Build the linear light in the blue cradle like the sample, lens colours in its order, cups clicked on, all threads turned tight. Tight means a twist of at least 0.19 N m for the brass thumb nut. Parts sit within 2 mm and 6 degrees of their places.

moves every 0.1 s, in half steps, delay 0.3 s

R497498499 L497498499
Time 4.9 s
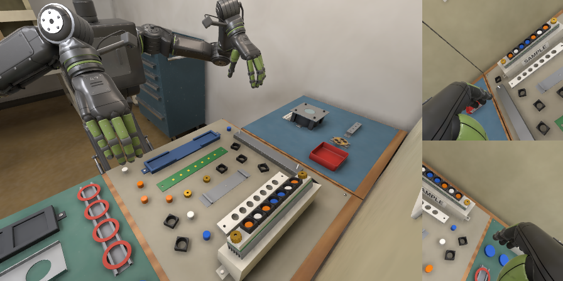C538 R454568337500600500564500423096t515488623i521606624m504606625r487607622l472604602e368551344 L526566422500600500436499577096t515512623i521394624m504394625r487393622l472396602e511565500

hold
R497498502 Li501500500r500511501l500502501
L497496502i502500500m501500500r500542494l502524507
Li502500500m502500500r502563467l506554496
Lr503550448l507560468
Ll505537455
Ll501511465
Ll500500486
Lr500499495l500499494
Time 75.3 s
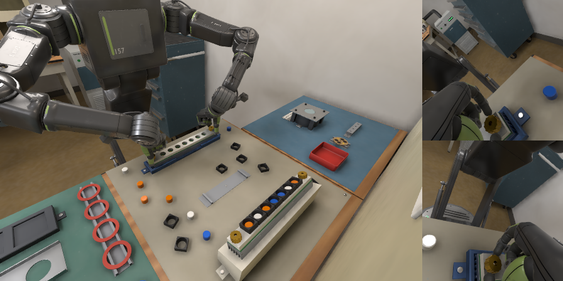C538 R450623381501600500469500595017t517525607i517569607m506545563r489543556l478542551e390549346 L501623426499600501559501419018t516476607i517431608m506456564r490458557l478459552e532546466

R496498502497380500500m500500506r500500504l501500503 L500496500500382500500m500499504r500500504l501501504
R494500500499384502500m500500506r500500504l500500503 L499498502497386500500r500500502l500500502e506490602
R496498499500392500500r500500502l500500502 L499496502497392500500r500500502l500500501
R496498499500402500500r500500502 L497496500497400500500
R497498500500418500500 L497496500499416502500r500501501
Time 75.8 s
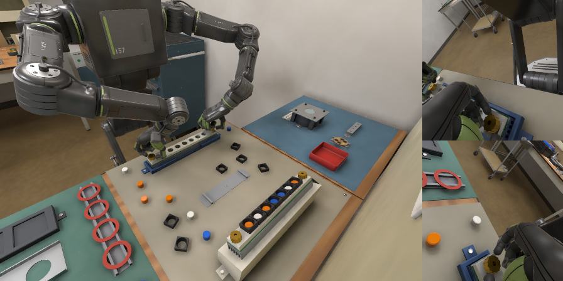C538 R449623382501600500401501514018t517524606i517570608m506544571r490541562l478540556e412547352 L501623427499600501599501516018t517476606i517430608m506457573r490459564l479461559e537546491

R497500500500432500500r500499501l501500501 L497496500499430502500
R497500500500438500500 L497498500500438500500
R496498499500440500500r500499501 L494498500500440500500e487522537
R498498499500438500500l500499501 L494496500500438500500e479544543
R497498500500436500500 L497498503500434500500e474554541
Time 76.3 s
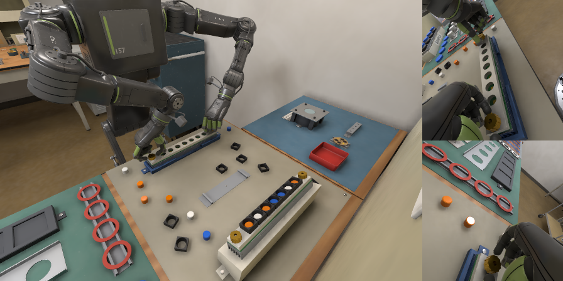C538 R449623382500600501421500438018t517524606i517570608m506544574r490541565l478540559e419542355 L502623427500600500557500582018t517476606i517430608m506456574r490460566l479461559e536542509

R497498500498436499500 L500498500498432499500
R496500499501428498500e482488487 L500498500498426499500
R497498497501416498500 L498498499498414499500
R497498497500404500500 L498498499500402500500
R498498499500394500500e458462475 L496496499500390500500
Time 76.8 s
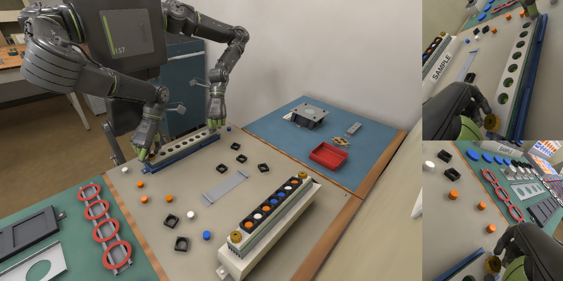C538 R449623382500600500471500404018t517524606i517570608m506544574r490540566l478539560e420536355 L502623427500600500500500600018t517476606i517430608m506456574r490460566l479461559e531552519

R497498500501396498500t500501500i500499500e416490460 L497498500501394498500i500501499
R497498500501426498500t500504499i500497499m500500499r500500499l501500499e415510465 L496498502501426498500t500497499i500504498m500500499r500500499
R496498499500462500500t500501500i500499500m500500501r500500501l501500500e443516481 L496498502501460498500t500499500i500501500m499500500r499500500
R500498500498486499500t500504499i500497499m500500499r500500499l501500499 Lt501496499i501504499m500500499r500500499l500500499
Rt500499501i500500501m500500501r500500501l500501500 L499500502t501500501i500499501m500500501r500500501l500500501
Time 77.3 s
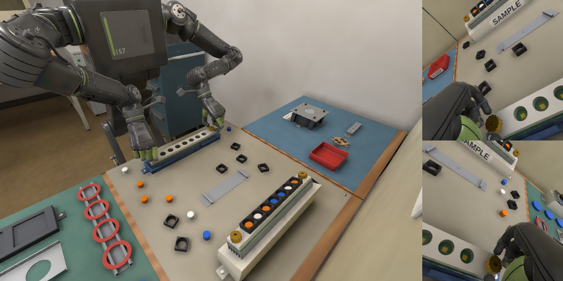C538 R449623382500600500557500418017t517525606i517569607m506544574r490540566l478539560e409530348 L502623427500600499421501561017t517476606i517430607m506456574r490460566l479461559e524572510

Rl500501500 Lt500501501l500500501
Rl500500501
Rt500504500i500495500 Lt500496500i500505500
R497500500501500498500t500503499i500497499m500500499r500500499l500500499e491506498 L498500499i500505500
R499498502501504498500t500504500i500496500m500500499r500500499l501500500e485514496 L498500499502502501500t500498500i500501500
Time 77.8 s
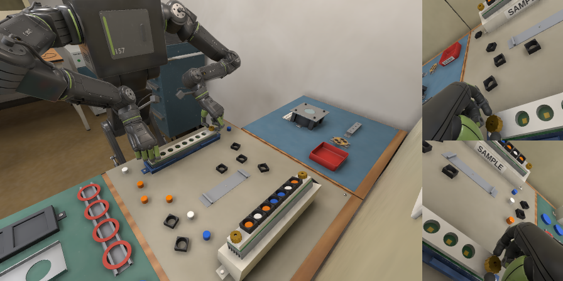C538 R449623382500600500565500424015t517526607i517568608m506544574r490540566l479540559e402532346 L502623428501600499415501553015t517474607i517432608m506456574r490460566l478461560e522576506

R499498502501516498500t500502498i501497498l500500499e486530498 L498498499502514501500t500497499i500502499m500500499r500500499l501500499
R499498502500534500500t500506497i501493496m500500497r500500497l500500497 L498498499500534500500t501493497i501506497m500500497r500500497l501500497
R499500502498570499500t501509496i502490495l501500497 L501500498500572500500t502490495i502510495
R500498503497600500500m500500497r500500497e556558529 L500500500500602500500m500500497r500500497l501500497
R499498504499606502500t502510497i502490496m500500497r500500497l501501498e557548532 L502498501498606499500t501489496i502510496m500500497r500500497l501500498
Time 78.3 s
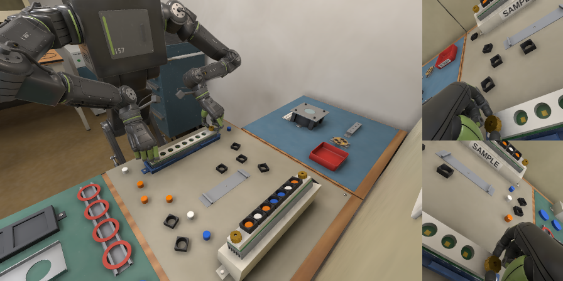C538 R449623381501600501559500419010t517529606i518565608m506544573r490540565l479539559e399535345 L502623427500600500419500559011t517472607i517435608m506456574r490460566l479461559e522575506

R499498504500600500500m500500497l500500498e559512529 L499498502500600500500m500500497r500500497l500500498
R499498502498588499500i502489495m500500497r500500497l500500498e559486526 L497498500499588502500t499489496m500500497r500500497l500500498
R500498500497578500500t501510496m500500497r500501497l500500498e550478521 L497498500499578502500m500500497r500500497l500500498
R500498500500572500500e530492515 L497498500499572502500e522452477
R500498500500568500500m500500497r500501498l500501498 L497498500500568500500m500500497r500499498l500499498e526446459
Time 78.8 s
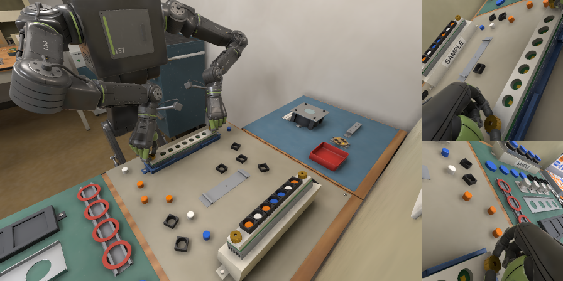C538 R449623382501600500477500403009t518530606i518565608m506544568r490540561l479540555e411546352 L502624427501600501493499600010t519470606i518435607m506456569r490460561l479460555e529557518

R499498502498564499500 L498498499498564499500
R499498502498562499500e502510504 L500498500498560499500
R499498502500562500500m500501498r500501499l500501499e504494501 L497498500498562499500t500490496m500499498r499499499l500499499
R500498500500566500500 L497500500501568498500e509498452
R498498499500578500500e494496495 L497500500501582498500
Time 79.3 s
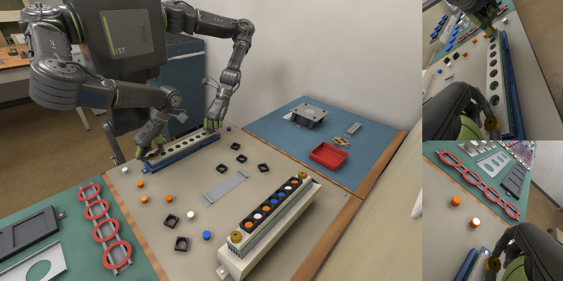C538 R449623382500600499423499436009t518530606i518565608m506544564r490541558l478541552e418546355 L502623427500600500554500584009t518470606i518435608m506456565r490460558l479460552e535544512

R498498499498592499500t501509496r500501499 L496500499500594500500t499491496i501510495r500499499l500499499
R500498497498604499500e469508484 L496500499500606500500e500516413
R500498497500612500500 L496498499501614498500
R498498499498616499500i501490495r499501499 L494498500501620498500r500498499
R498498499498620499500t500508496 L496498502501622498500e483502394
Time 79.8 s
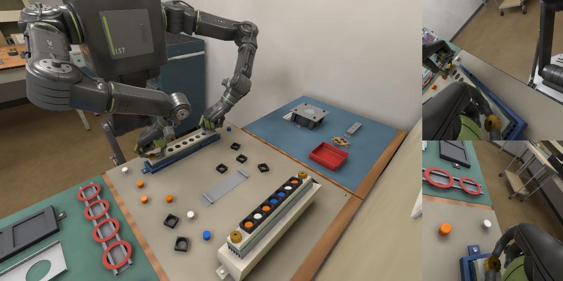C538 R449623382499600499400499506010t518530606i518565608m506545562r490542556l478542551e417546354 L501623426499600499597501525010t518470606i517435608m506455563r490458557l478458551e537545499

R498498499498618499500e409520475 L496498502501620498500
R498498499498616499500t501508497 L496498502501620498500
R497498497498618499500 L496498502500622497500e472494419
R497498497498614499500t501507497i502492496 L496498502500616497500t500492497i502509496
R498498499498574499500t500503499i500497499 L499498502501576498500t500497499i501504499
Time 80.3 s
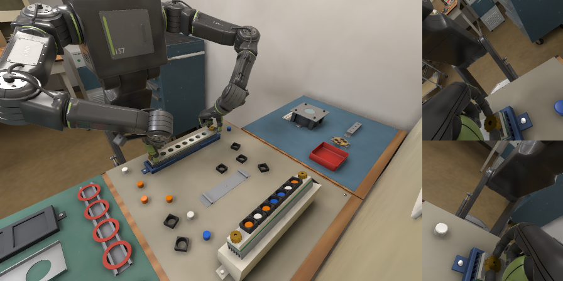C538 R450623382498600499460500592010t518530606i518565608m506545562r490543556l478542551e399550348 L501623426498600499566501425010t518470606i517435608m506455563r490457556l478458551e534545473

R499498502501522498500t500499500i500501500 L499498502501524498500t500501500i500499500
R500498503500458500500t499497500i499503500 L502498501500462500500t500503500i500497500e505502512
R500498506500410500500t499495500i499505500 L502500501500412500500t499505500i499495500
R500498506500386500500 L502500501500386500500
R499498507500380500500m500499502r500499502l500500501 L502500504500380500500m500500501r500501501l500500501e525510579
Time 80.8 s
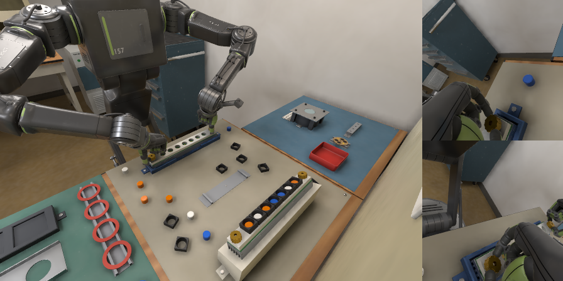C538 R449623381499600501520499598011t518529606i517566608m506545562r490543556l478542551e379551345 L500623426499600500511500401011t518471607i518434608m506455563r490457556l478458551e530544460

R498498506500380500500t500499500m500499506r500498504l501498503 L500498503500382500500m500501505r500502504l501502503
R496498505500380500500m500500507r500499503 L499496502499382502500t500501500m500500506r500501503l501502506e521500596
R496498502500380500500m500500506r500499506l501498505 L499496502499382502500m500500506r500502506l500501503
R494498500499380502500m500500506 L500498503500382500500m500500506r500501504l501502503
R496498499499388502500l500500504e553474521 L499498502500388500500m500501505r500500504l501502503e504486598
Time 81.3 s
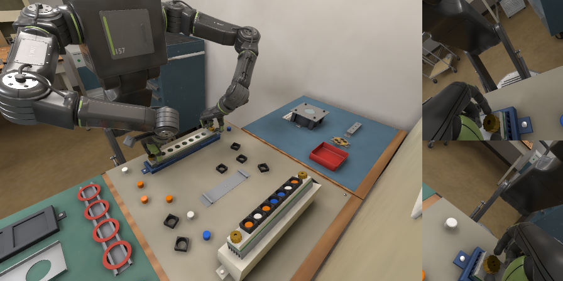C538 R450623382499600500424499565018t517524606i517570608m506544566r490541558l478540553e402550349 L501623426500600500592500460018t517476607i517430608m506456566r490458558l478459553e535546477

R497498500500398500500r500500502 L497498503499396502500r500500502
R496498499500408500500m500500501r500500502 L497496500497408500500r500500502
R496500499500424500500l501500501 L496498502500424500500r500500502l500500501
R496500499500434500500r500500502 L494496500500434500500r500500502l500499501
R497498500500440500500 L494498500499440502500e492508535
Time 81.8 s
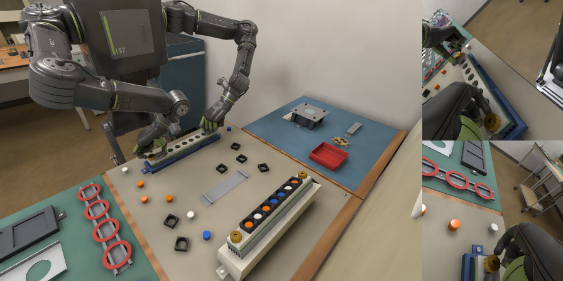C538 R450623382500600499405499468018t517524606i517570608m506544574r490541564l478539559e418545355 L502624427500600500581500559018t517476607i517430608m506456574r490459564l479462558e537544503

R497498500500440500500 L493498502499438502500e484532541
R497498500500436500500 L496498502500436500500e477550543
R497498500501434498500 L499498502501432498500e473558535
R496498499503432500500e486482488 L500498500501428498500
R497500497502420501500e476486482 L498498499500418500500
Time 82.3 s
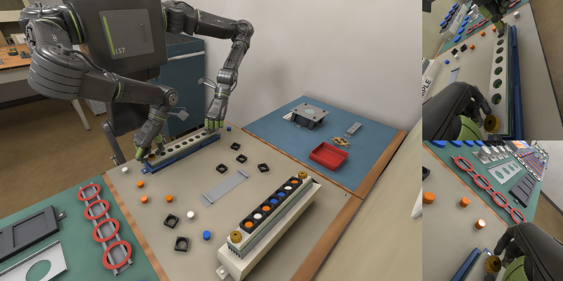C538 R449623382500600499442499419018t517524606i517570608m506544574r490541566l479539559e421540356 L502624427500600500532500595018t517476607i517430608m506457574r490459566l479461559e534545514

R497498497500410500500 L498498499498408499500
R497498497501400498500 L498498499498398499500
R498498499501390498500t500501500i500498499e433470464 L497498500500388500500t499499500i500502500
R497498500501408498500t501505500i501495500e410500461 L496498502501406498500t500495500i501505500
R497498500500446497500i501495500e428516473 L494498500503444497500i501505500
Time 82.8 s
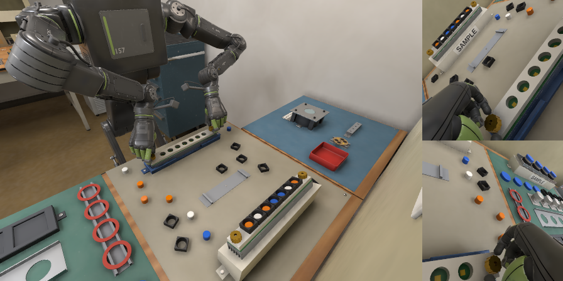C538 R449623382500600500513500401018t517524606i517570608m506544574r490541566l479539559e417534353 L502624427500600500458500591018t517476607i517430608m506457574r490459566l479461559e528560517

R498496499498476499500i500495500e459512486 L497498500501476498500i501505500
Ri500500499 Lt500502500i500501500
R500498503500508500500t499498500i500498499 L499500502503508500500t500499499i500503498r500500499
R500500503500524500500t499503498i501493497m500500498r500500498l500500498 L499500502503522500500t500495497i501507496m500500497r500500497l500500498
R500498500500554500500t500507497i502489496m500500497r500500497 L500498500500552500500t501491496i502510495
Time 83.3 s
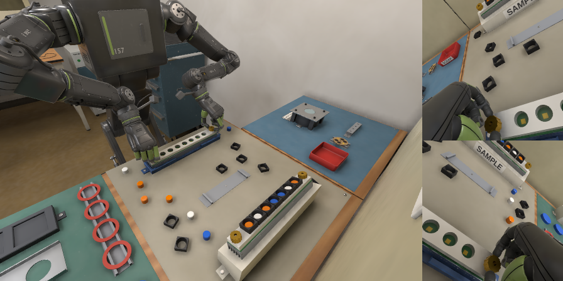C538 R449623381501600500566499424011t518528606i517566608m506544574r490541566l479539559e402532346 L502623427500600500415501552011t517472607i518435608m506457574r490459566l479461559e521577506

R497498503500590500500t500505498i501493497m500500497r500500497l501500497e549546523 L498498499500590500500m500500497r500500497l501500497
R499498504498606499500t501504498i501496498m500500497r500500497 L497498500498606499500t501490497i502511496m500500497r500500497
R499498504497602500500t501505498i501495498m500500497r500500497l501501498e541550526 L499498502497602500500m500500497r500500497l501499498
R500498503497594500500t502506498i501493497m500500497r500500497l500500498e545520525 L497500500499594502500m500500497r500500497l500500498
R499498502500582500500t502506497i501492496m500500497r500500497l500500498e549486523 L497500500499584502500m500500497r500500497l500500498
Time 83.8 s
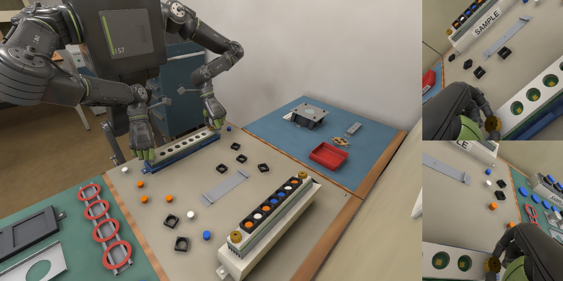C538 R449623382501600500521500402010t516528606i518564607m506544571r490540563l479539557e407539348 L502624427501600501450500587010t518471606i518436607m506456570r490459563l479461557e526567513

R499498502500572500500t502507497i502490496m500500497l500500498e534486516 L497500500499574502500e523448482
R499498502498570499500m500500497r500501497l500501498 L496500502500570500500t500492497i501510496m500500497r500499497l500499498e527444465
R500498500498566499500t502510496i502488495m500500497l500501498 L497500500500566500500t500493497i501509496l500499498e526448454
R500498500500562500500m500501498r500501498l500501498 L500500500498562499500m500499498
R500498500500562500500e509498505 L500500500498562499500t500494497i501508496r499499499l500499499
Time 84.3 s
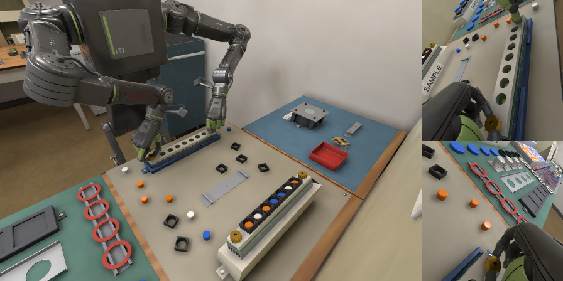C538 R449623382500600499445499416010t517529606i518564608m506544566r490540559l479540554e417543354 L502624427500600500527500596010t518471606i518436608m506456566r490460559l479460554e532550517

R500500500500562500500t502509496i502489495m500501499r500501499l500501499 L497500500501562498500t500495498m500499499
R500500500498572499500t502508496e497500497 L497500500501574498500r499499499l500499499e507504448
R500500500498590499500t501507497i501490496r500501499e488498492 L497500500500592500500r500499499
R500500500500602500500r499501499 L497500500500606500500
R500498500500610500500 L497500500500614500500
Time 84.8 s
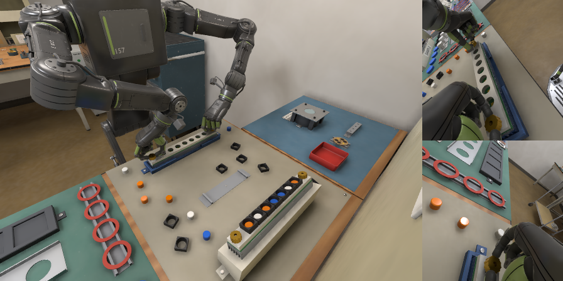C538 R449623382500600499407499462010t517529606i518564608m506545563r490542557l478541551e418546355 L502623426500600500576500565010t518471606i518436608m506455563r490458556l478459551e536543507

R500498500500616500500i502491496e444514476 L496498502500620500500t500494497i502509496e491510393
R498500499498618499500t501506497 L496498502501620498500
R498500499498618499500e414520475 L497498503500620497500e480498397
R498498499500618500500 L497498503500622497500
R497498497500618500500 L499498502501620498500e473492417
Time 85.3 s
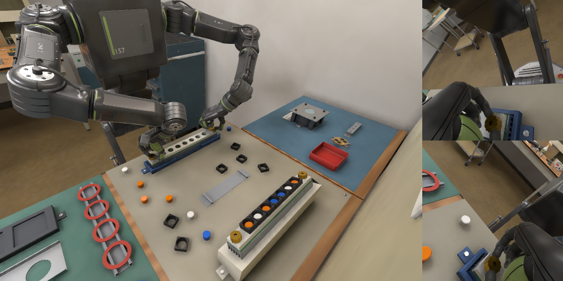C538 R450623382499600499419499558010t517529606i518564608m506545563r489543556l478542551e409548351 L501623426499600499595501470010t518471606i518436608m506455563r490457556l478458551e537546485

R497498497497616500500 L499498502501618498500
R497498497497594500500 L499498502498596499500
R497498500500548500500 L500498500500550500500
R499498502500514500500
hold
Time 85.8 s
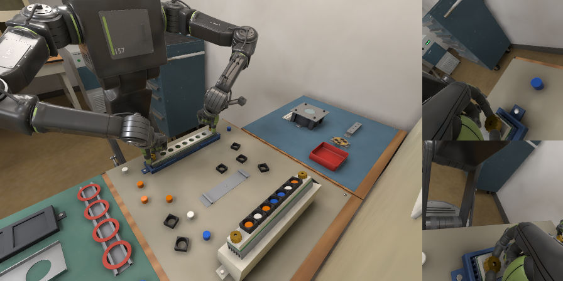C538 R450623381498600500514500599010t517529606i518564608m506545563r489543556l478542551e384550345 L500623427499600500516500401010t518471606i518436608m506455563r490457556l478458551e531544462

R500498503498498499500t502505498i501492497
R499498502500496497500t501503499i500496498 L502498501498496499500t500497499i500505498
R497500500500494497500t500501500i500499500 L500498503500492497500t500499500i500501500
R496500502498470499500t499498500i500502500 L500498503500470497500t500502500i500498500e505498510
R497500503498426499500t499495501i500504500 L499498502500426500500t500505501i500496500
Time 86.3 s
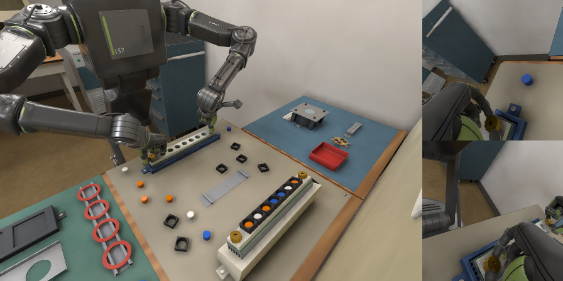C538 R450623381499600501526500596010t518529606i518564608m506545563r489543556l478542551e378550345 L500623427499600501503501400010t517471606i518436608m506455563r490457556l478458551e530544459

R500500503498394499500t499494500i499505499m500499502r500499502l500499501 L502498501500392500500t500505500i500495500e522510555
R502498504500384500500t500496499m500499506r500499504l501498503 L502500501499382502500
R500496506500380500500t500499499l501497504 L500500503499382502500t500501499m500501505r500502503l500501501e524510583
R498498506500380500500m500500506r500499506l501499505 L500498503499382502500i499499500m500500506r500502506l501502505
R496498505500380500500m500500506 L499496502499380502500m500500506r500501504l500502504e518498602
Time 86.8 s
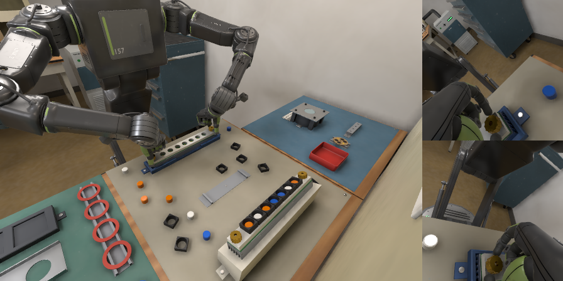C538 R449624381501600500468500595018t516524607i517569608m506544564r490542557l478541552e389551346 L501623426500600501559501419017t517476607i518431608m506455563r490457556l478458551e532545465

R496498502499382502500i500499500r500499505l501499503 L499498502499380502500m500500506r500499505l501502504
R496498502499384502500r500500502l500500502 L499498502499384502500m500501505r500500505l500501504
R496498502500394500500m500500501r500500502l500500502 L499498502499394502500e500486587
R496498499500402500500 L499496502500402500500r500501503l500500503
R496498499500416500500 L497496500498414499500m500500501
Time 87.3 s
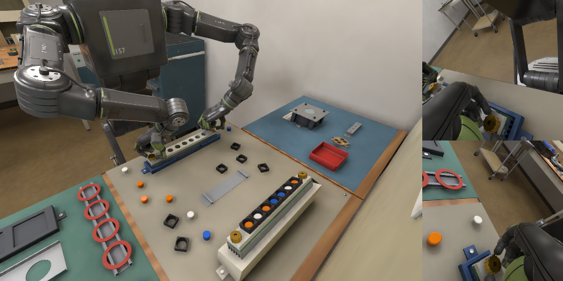C538 R449623382500600500401500513018t517524606i517570608m506544573r490540565l479539558e411548352 L501624426499600500599500517018t517476606i517430608m506456572r490459562l478461556e537546491

R496498499500432500500 L494496500497430500500
R497500500500440500500 L494496500499440502500
R497500500500440500500e512474502 L494498500500440503500e486526538
R497498500501438498500 L495500503500438500500e478548544
R498496499501436498500 L497498503500434500500e474556543
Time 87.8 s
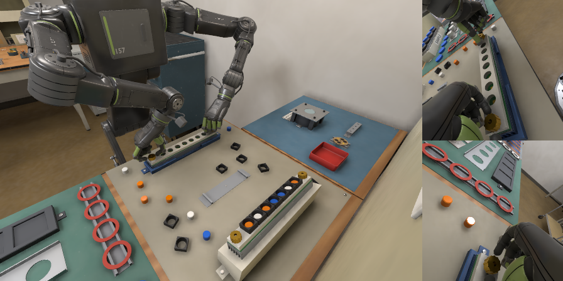C538 R449623382500600500421500438018t517524606i517570608m506544574r490541566l478539559e419543355 L502624427500600499557500582018t517476606i517430608m506457574r490460566l478461560e536542509

R497498500500436500500 L500496500500432500500
R496500499500428500500e485490490 L500498500501424498500
R497498497500416500500 L498498499500414497500
R497498497501404498500 L498498499498402499500
R498498499501392498500e452464473 L497498500498390499500
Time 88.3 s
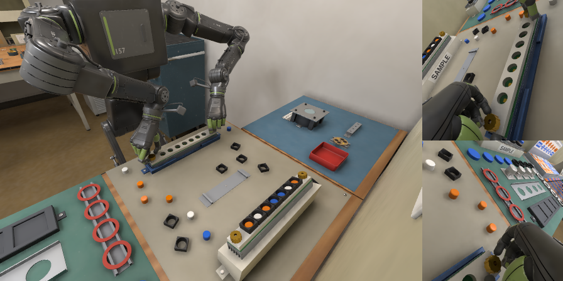C538 R449623382500600500471500404018t517524606i517570608m506544574r490541566l478539559e420536355 L502624427500600500500500600018t517476606i517430608m506456574r490460566l478461560e531552519

R497498500501394498500t501505500i501495500e414494462 L497498500500392500500t501495500i501505500
R497498500500428497500e419512468 L496498499501426498500
R497498497500462497500i501495500e445512482 L494500500501462498500t500496500i500505500
R500498500t500502500i499500500 L497498500501486498500i500504500
R500500503500500500500 L499500502503500500500t499501499i500503498
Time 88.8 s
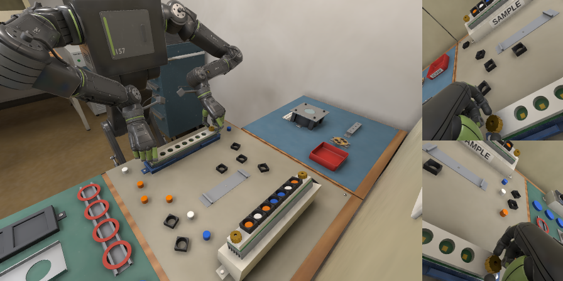C538 R449624381500600500557501418014t517526606i517567608m506544574r490541566l478539559e408531348 L502624427500600498421501561014t517474606i517432608m506456574r490460566l478461560e524572510

R500498503500516500500t500499500i501497499 L500500503501514498500t500497498i501506496m500500497r500500497l501499498
R499498502500536500500t500503498i501492497m500500497r500500498l501500498 L499500502500534500500t501492497i502509495
R499498502500572500500t501508497i502489495r500500497 L497498500500572500500t501491497i502509496m500500497r500500497l501499497
R497498503500600500500t501509497m500500497l501501497e548558527 L497498500500602500500t501490497i502511497m500500497r500500497
R499498504497606500500t501510496i502489495m500500497r500500497 L499498502500608500500m500500497r500500497l500500498
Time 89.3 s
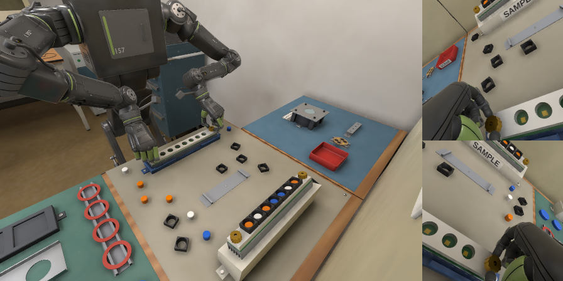C538 R449623381500600501559500419011t517528606i518565608m506544574r490541566l478539559e402533346 L502624427501600499419501559011t517472605i518436607m506456573r490460565l479461559e522575507

R499498504499598502500m500500497r500500497l501500498e541538526 L497500503500600500500i501511496m500500497r500500497l500500498
R499498502500590500500m500500497l500500498e546502523 L497500500500588500500t501490496m500500497r500500497l500500498
R499498502500576500500m500500497r500500497l500500498e544480519 L497500500499574502500t501491496i502510495m500500497l500499498
R500498500500568500500 L497500500499568502500t501492497i502509496m500500497r500499497l500499498e522452477
R500498500500566500500t501508496i502489495m500500497r500501497l500501498e509510508 L497500500500566500500t501493497m500500497l500499498e526446457
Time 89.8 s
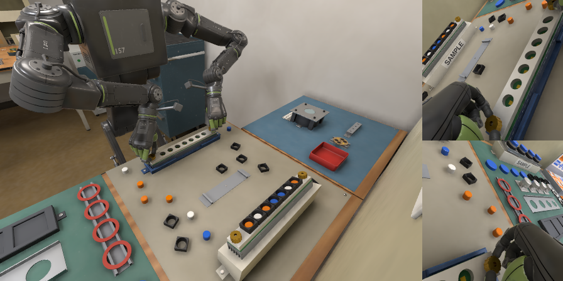C538 R449623382500600501476501403010t517529606i518564608m507544568r490540561l479540555e412545352 L502624427501600500494500600010t517471606i518436608m506456568r490460560l479460555e529556519

R498500499500562500500m500500497l500501498e510500506 L497500500500562500500m500499498l500499498
R498498499500560500500t501508497i502490496r500501498l500501498 L497500500500560500500t501494497i501508496m500499498r499499499
R498498499500560500500m500501498r500501498 L499500502501560498500m500499499e509492461
R497500500500562500500t501507497l500501499e496506499 L499500502501564498500r500498499e509496455
R498500499498578499500i501491496r500501499e495494496 L497500500500580500500t500494497i502509496
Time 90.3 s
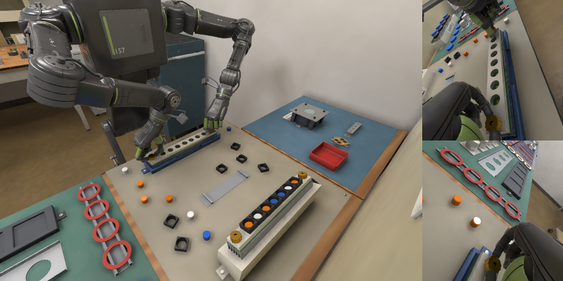C538 R449623382500600501424500435010t517529606i518564608m507544564r490541558l478541552e418544355 L502624427499600499553501585010t518471606i518436608m506456564r490459557l478459552e535544512

R498500499498598499500t501505497i501492496r500501499 L496500502500600500500t500492497i502511496r500499499
R498500499500610500500t501505498i501493497 L496500502500612500500i502512495
R498500499500614500500e450516479 L496500502500618500500e494514395
R497500497500618500500 L496500502501620498500
R497500497498620499500t501504498 L496500502501620498500
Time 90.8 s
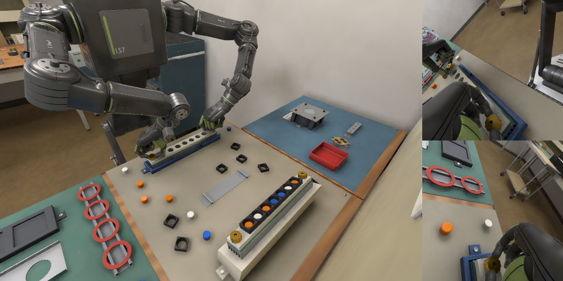C538 R449623382500600500400500505010t517529606i518564608m507545562r490543556l478542551e416545354 L501623426499600499597501526010t518470606i518435608m506455563r490457556l478458551e537544498

R497500497498620499500e406520475 L496500502501620498500e476498401
R497500497498618499500 L497500503500620497500
R495500496498618499500 L497500503500620497500e472490419
R495500496500614497500t501503498i501494497 L499500502501616498500t500493497i502509496
R495498496500576497500t500501499i500497499 L499498502501576498500t500497499i501504499
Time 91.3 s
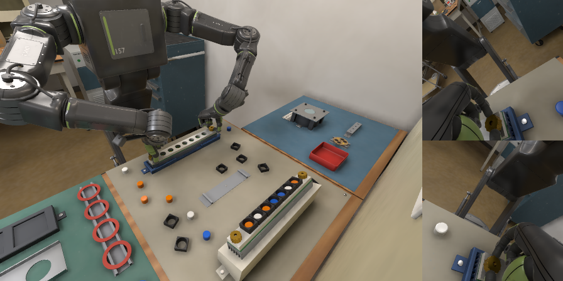C538 R450623382500600500460500592010t517529606i518564608m507545562r490543556l478542551e398550348 L501623426499600500566501425010t518471606i518436608m506455563r490457556l478458551e534546472

R497498497501524498500t500499500i500501500 L500498500500522500500t500501500i500499500
R499500502498460499500t500497501i500502500 L502500501500460500500t500503500i499497500
R500500503498410499500t500494501i500504500 L502500501500410500500t499505500i499495500e516510540
R502498504498386499500t500495500i500505499m500499504r500499504l500499503 L503500503500386500500
R500498506500382500500m500499506r500499503 L502498501499382502500m500501504r500502502l500501501
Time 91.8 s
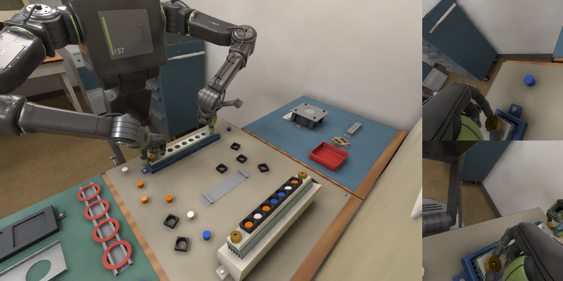C538 R449623381500600501520499598012t517529606i517566609m507545562r490543556l478542551e378551345 L500623426500600501511501401012t518471606i518434608m506455563r490457556l478458551e530544459

R498498506500378500500i500501499m500500506r500498506l501498506 L500498503499380502500m500502507r500502506l500500503e524506589
R496498505500380500500m500500506r500499504l501499503 L499498504499382502500m500502507r500500505l500501503
R496498502498380499500m500500505l500500503 L499496502500382500500m500500506r500501503l501502506e515498599
R496498502498380499500m500499504r500500502l500500502 L499498502500380500500m500499504r500500502
R496498499500386500500m500500503r500500502 L500496500497386500500m500499503r500500502l500500503e504486598
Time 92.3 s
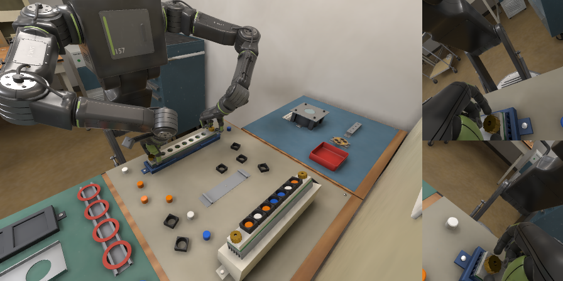C538 R450624382501600501425500566019t517523606i517571608m507544569r490541561l478540556e402550349 L501624426499600501592501460017t517476606i517430608m506457568r490459560l478459553e535546477

R496498499499388502500r500500502e544470516 L499496502497388500500r500500502l500500502
R496498499499404502500r500500502l501500501 L497496500497404500500r500500502e498474561
R497498500500424500500 L496496502499424502500m500500501r500500502
R496500499500438500500 L496496499499438502500r500500502
R496500499500444500500r500500501l500499501 L494498500500444500500e491512532
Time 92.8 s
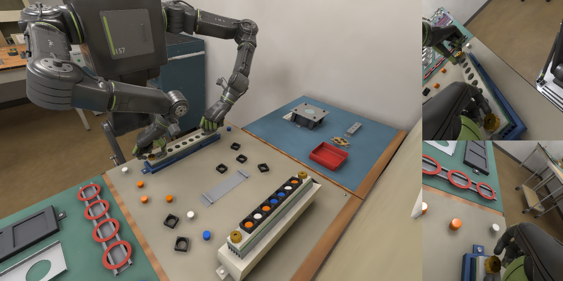C538 R449623382500600500406500465019t517523606i517570607m507544574r490541564l478540558e417545354 L502624427500600500580500561018t517476606i517430608m506456574r490459563l478461559e537543503

R497498500500442500500 L494498500500442500500e485534540
R497498500501438498500 L496498502500436500500e477554546
R497498500501436498500 L497498503500432500500
R497498500500434500500e492486494 L499498502500430500500
R497498497500424500500e481492489 L498498499500422497500
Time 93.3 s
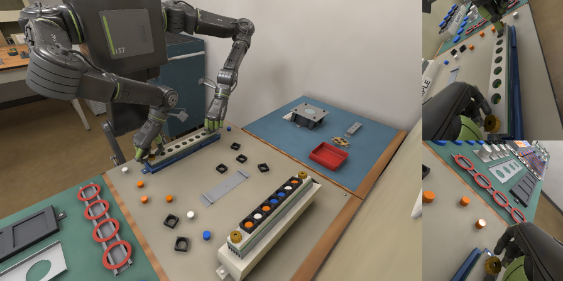C538 R449624382500600500442500419019t517523606i517570607m507544574r490541566l479539560e420540355 L502624427500600500533500594018t517476606i517430608m506456574r490459566l478461559e535544513

R497500497501410498500 L500498497500408497500
R497498497501400498500 L500496497498398499500
R498498499501392498500 L497496500498388499500
R499498502500406500500t500502500i500498500e416500463 L496498502500404500500t500498500i500503499
R497498500498442499500t500506499i500495499m500500498r500500498l500501498e412530465 L494498500501440498500t500495499i501505498m500500498r500500498l501500498
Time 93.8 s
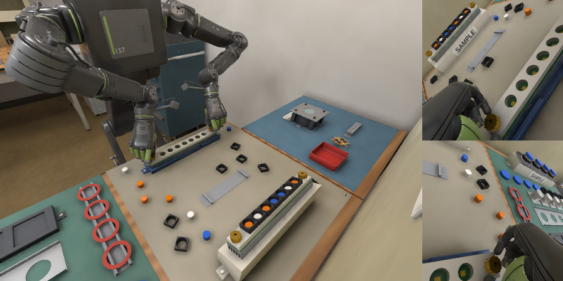C538 R449624382500600501512501401019t517523606i517570607m507544574r490541566l479539560e417534352 L502624427500600500459500591018t517476606i517430608m506456574r490459566l478461559e529558517

R497498497500474497500t500503499i500498499m500500499r500499500l500500499e446518480 L496500499501474498500t500499500i500501500m499500500r500500501l501500500
Rt501506498i501495498m500500498r500500498l500500498 L497500500501492498500l500500501
Rt500498501i500502501m500500501r500500501l500500501 L500500503m500500501l500500501
hold
Rt500496501
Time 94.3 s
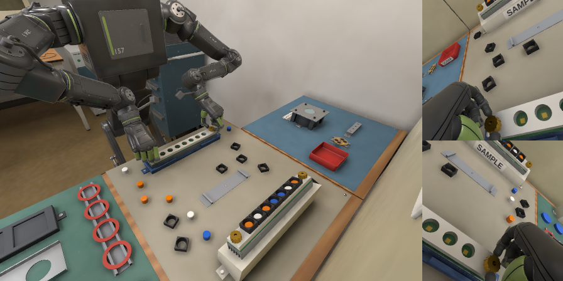C538 R449623381500600500566500425013t517527606i517567607m507544573r490540565l478539559e402532346 L501624427501600499415501552014t517473606i517433607m506456574r490459565l479461559e523575505

Rt500498500
hold
R497500497
Rt500501500
hold
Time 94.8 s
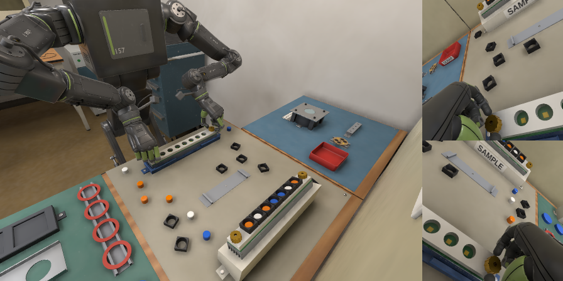C538 R449624381500600500565500424016t517525606i517569608m507544574r490540566l478539559e401532346 L502624427501600500415501552016t517475606i517432608m506456574r490459566l479461560e523575505

hold
R497498500500504500500t500510500i501490500e491510498 L498498499502504501500t501495500i501505500
R497496500498510499500t500506498i500494498m500500499r500500499l501500499e488522498 L498498499502510501500
R497498500498514499500t501513494i502487493m500500497r500500497l501500497 L498498499500514500500t500496500i500505500
R499498502500518500500t503521488i504482487e497522500 L498500499500518500500t500501499i500501499
R499496502500538500500t503523488i504480487m500500497r500500497l501500497 L500500500500538500500t501492496i502510495m500500498r500500498l500500499
